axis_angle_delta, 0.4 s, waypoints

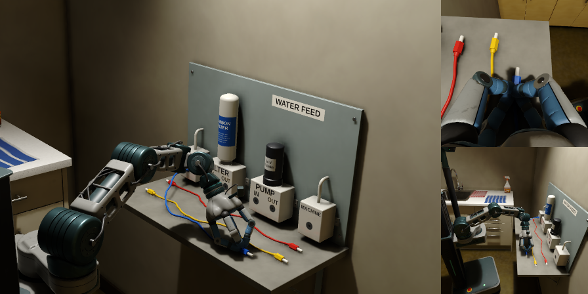R 419 -390 871, -17 -62 -76, -54 71 -46, 4, tips 0 -11 150, 4 0 147, 0 12 152, -11 0 152. Base. Camera -915 -981 1698, 84 42 -34, 46 -89 4

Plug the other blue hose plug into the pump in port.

position: 0.3 -0.1 0.4; rotation: 0.00 0.01 1.00 1.3; gripper: 0.0; thumb: 0.0 2.3 -1.7; index: -3.0 0.0 -2.8; middle: 0.0 -4.0 -3.8; ring: 3.8 0.0 -3.7
base: 0.0 0.0 0.0
